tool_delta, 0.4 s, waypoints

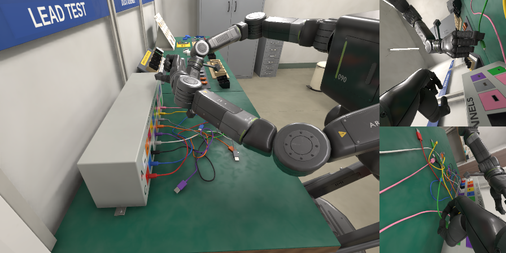R -29 392 774, -46 89 -4, 8 -1 -100, 0, tips 18 40 107, 19 52 108, 7 46 62, -10 44 55, -22 42 51. L -109 233 702, -82 7 57, -54 24 -80, 10, tips 17 -29 106, 17 -65 108, 6 -43 75, -10 -40 66, -21 -39 60. Base. Camera 431, -1 56 83, 100 2 0

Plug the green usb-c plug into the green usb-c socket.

R473502521499499497500t502516490i503484489m500500500r500500500l500500500 L500500500500500500501t500500500i500500500m500500500r500500500l500500500 B500500500
